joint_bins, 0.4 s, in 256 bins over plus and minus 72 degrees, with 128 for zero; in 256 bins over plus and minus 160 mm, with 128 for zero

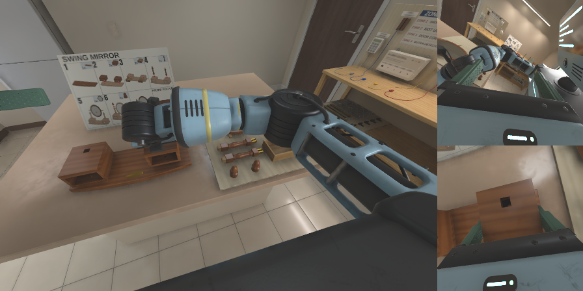R joints 111 1 -91 84 -126 84 83, 575 76 82, 57 1 -82, 2 -100 0, 100. L joints 66 45 1 134 -63 64 14, 347 152 375, 14 -99 -7, -92 -16 37, 110. Torso joints 437. Base. Camera 174 -20 449, 67 -17 -72, -25 -97 0

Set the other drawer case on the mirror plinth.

126 134 127 132 126 126 128 204 128 128 128 128 128 128 128 255 128 128 128 128
